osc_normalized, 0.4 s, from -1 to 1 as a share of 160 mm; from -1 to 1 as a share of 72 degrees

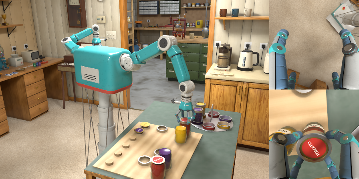R -3 -714 948, 0 0 -100, 76 -65 0, 68, tips 0 -41 123, 40 0 123, 0 40 122, -41 0 123. L 344 440 1201, 0 0 -100, 0 -100 0, 126, tips 0 73 123, 73 0 123, 0 -73 123, -73 0 123. Base. Camera -1281 -1408 1645, 72 62 -33, 64 -77 -3

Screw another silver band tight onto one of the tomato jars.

[-0.002, -0.004, 0.012, -0.002, -0.003, 0.347, -0.26, 0.000, -0.040, 0.001, 0.030, 0.000, 0.001, 0.000, 0.036, 0.001, -0.041, 0.000, 0.000, 0.000, 0.000, 0.000, 0.000, 0.000, 0.000, -1.00, 0.000, 0.000, 0.000, 0.000, 0.000, 0.000, 0.000, 0.000, 0.000, 0.000, 0.000, 0.000, 0.000, 0.000, 0.001]
